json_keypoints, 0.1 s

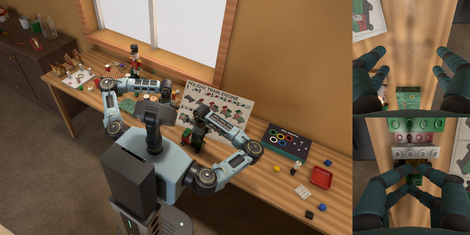R 399 -41 92, 4 -1 -100, 100 -1 4, 5, tips 19 -5 130, 19 16 131, -19 0 126, -19 -10 128. L 420 199 122, 0 1 -100, -100 1 0, 78, tips 18 47 131, 19 -47 131, -19 -47 131, -19 46 131. Base. Camera -400 -377 1163, 59 36 -73, 55 -84 3
{"right": {"points": [394.1, -40.7, 211.8, 386.4, -41.4, 91.4, 411.4, -41.5, 92.4], "thumb": [18.6, -4.8, 129.7], "index": [18.6, 16.4, 130.7], "middle": [-18.6, -0.4, 125.9], "ring": [-18.6, -9.6, 127.5]}, "left": {"points": [419.2, 198.8, 241.5, 370.8, 200.0, 121.3, 468.8, 198.8, 121.8], "thumb": [18.3, 47.1, 131.3], "index": [18.6, -47.2, 131.0], "middle": [-18.6, -46.6, 131.4], "ring": [-18.6, 46.5, 131.3]}, "base": [0.0, 0.0, 0.000]}

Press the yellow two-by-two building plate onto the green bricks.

{"right": {"points": [394.2, -41.4, 196.8, 388.4, -42.7, 76.5, 408.4, -42.8, 77.2], "thumb": [18.6, 22.8, 110.2], "index": [18.6, -27.7, 98.4], "middle": [-18.6, -31.2, 98.6], "ring": [-18.6, 24.7, 102.1]}, "left": {"points": [419.6, 198.6, 241.4, 371.2, 200.0, 121.2, 468.9, 198.8, 121.6], "thumb": [18.3, 46.8, 131.3], "index": [18.6, -47.5, 131.0], "middle": [-18.6, -47.0, 131.4], "ring": [-18.6, 46.4, 131.1]}, "base": [0.0, -0.1, 0.000]}
